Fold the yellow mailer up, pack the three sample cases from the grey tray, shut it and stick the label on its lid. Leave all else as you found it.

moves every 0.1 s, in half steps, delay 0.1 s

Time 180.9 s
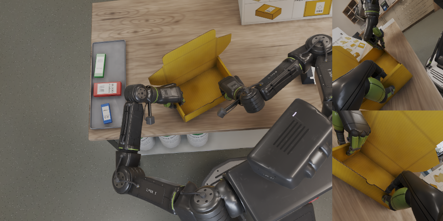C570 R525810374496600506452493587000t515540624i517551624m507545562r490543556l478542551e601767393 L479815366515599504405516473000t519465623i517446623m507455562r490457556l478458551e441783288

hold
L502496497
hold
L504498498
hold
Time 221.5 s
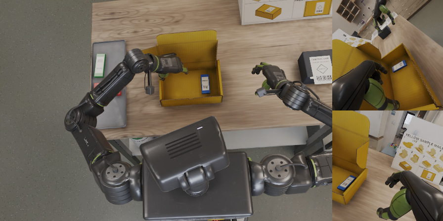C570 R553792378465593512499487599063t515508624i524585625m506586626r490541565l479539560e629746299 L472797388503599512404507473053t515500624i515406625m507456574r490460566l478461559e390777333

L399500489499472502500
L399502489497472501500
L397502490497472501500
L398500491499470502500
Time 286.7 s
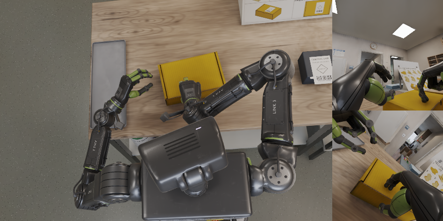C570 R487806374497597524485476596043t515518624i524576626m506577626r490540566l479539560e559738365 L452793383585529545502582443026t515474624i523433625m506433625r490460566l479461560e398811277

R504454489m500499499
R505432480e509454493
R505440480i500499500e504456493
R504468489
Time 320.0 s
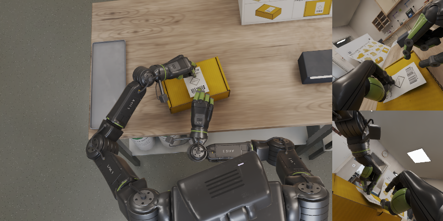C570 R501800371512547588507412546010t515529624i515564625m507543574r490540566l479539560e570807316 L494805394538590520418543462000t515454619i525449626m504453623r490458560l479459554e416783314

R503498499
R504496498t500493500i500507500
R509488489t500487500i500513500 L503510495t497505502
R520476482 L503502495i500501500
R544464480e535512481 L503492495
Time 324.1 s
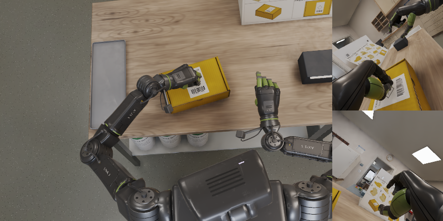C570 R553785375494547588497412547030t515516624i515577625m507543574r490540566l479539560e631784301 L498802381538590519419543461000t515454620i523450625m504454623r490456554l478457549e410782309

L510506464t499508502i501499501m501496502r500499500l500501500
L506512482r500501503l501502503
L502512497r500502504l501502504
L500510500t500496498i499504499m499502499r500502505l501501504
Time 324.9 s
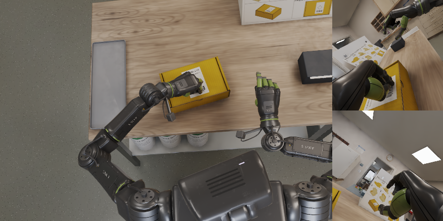C570 R553785375494547588497412547030t515516624i515577625m507543574r490540566l479539560e631784302 L500806376538590519419543461000t515452619i522451625m505454622r490458559l478459553e409784306

L499510497t500495497i500507498m499504499
L499510497497500501500t498502500i500503500m497499502r500499498l500499498
Lt497510502i500498500m498496503r500499498
Lm500496503r500500499l501500500
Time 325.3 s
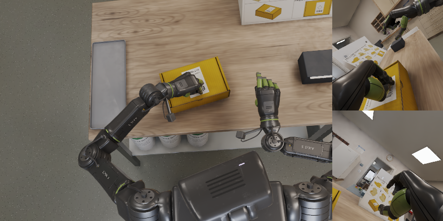C570 R553785375494547588497412547030t515516624i515577625m507543574r490540566l479539560e631784302 L500806376538590519419543461000t515455619i524451625m505454623r490457555l478457550e409784306

Li501497501m500495503r500501502l501501502
Rt500498500i500503500 L498506499t498509502i502494502m499493504r500501502l501502502
L498494499t498515502i504485503m499485504r500501503l501501503
L500484500t498521503i502481502m500476504r500502507l501502506
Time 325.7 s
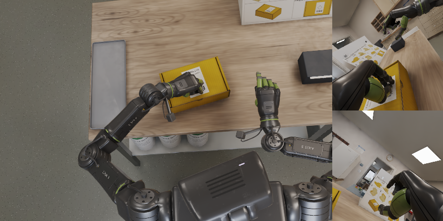C570 R553785375494547588497412547032t515514624i515580625m507543574r490540566l479539560e631784302 L500805376538590519419543460001t514462620i526445627m504447626r490458558l479459552e409784307

L500476500t499520503i500481500m501479501r500501505l500501504
L494468494t500515502
L485458491t501507501i498493497m501495499r500500502l500500502
L465454484t501501501l500501503
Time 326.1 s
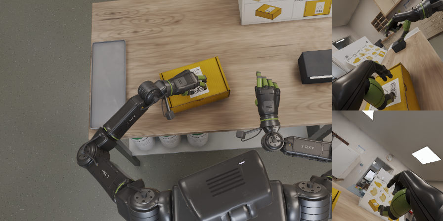C570 R553785375494547588497412547033t515514624i515580625m507543574r490540566l479539560e631784302 L498799376538591519419542460040t514482623i526427627m505426627r490459563l479460557e408781307

L441458474t501498501r500500502
L424464467r500500502
L415466463m500501499
L410464463t500499500i499501499
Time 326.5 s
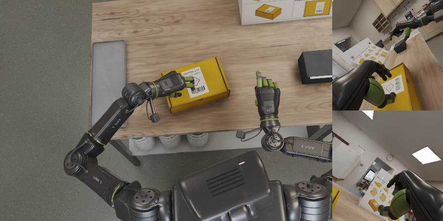C570 R552785375494547588497412547033t515514624i515580625m507543574r490540566l479539560e631784301 L483791369538591519419542460039t515480624i525426626m505427626r490459566l478461559e397774297

L413466462
L413466462t500499501m501500500
L412466464
L433472472
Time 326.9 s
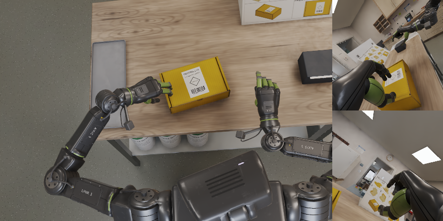C570 R552785375494547588497412547033t515514624i515580625m507543574r490540566l479539560e631784301 L463784362538591519419542461037t515480625i524427625m506427625r490459566l478461559e387764282

L470486487
L495496497
hold
hold
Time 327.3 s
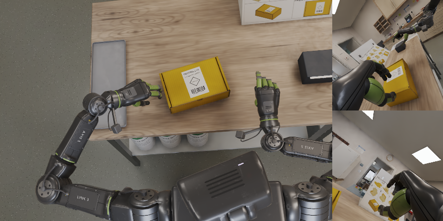C570 R552785375494547588497412547033t515514624i515580625m507543574r490540566l479539560e631784302 L459782360538591519418542461037t515479625i524427625m506427625r490459566l478461559e386762279

hold
hold
hold
hold
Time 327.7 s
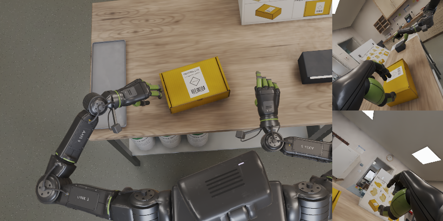C570 R552785375494547588497412547033t515514624i515580625m507543574r490540566l479539560e631784302 L459782360538591519418542461037t515479625i524427625m506427625r490459566l478461559e386762279

hold
hold
hold
hold
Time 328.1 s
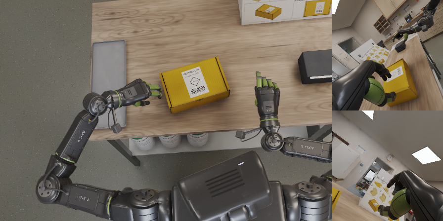C570 R552785375494547588497412547033t515514624i515580625m507543574r490540566l479539560e631784302 L459782360538591519418542461037t515479625i524427625m506427625r490459566l478461559e386762279

done
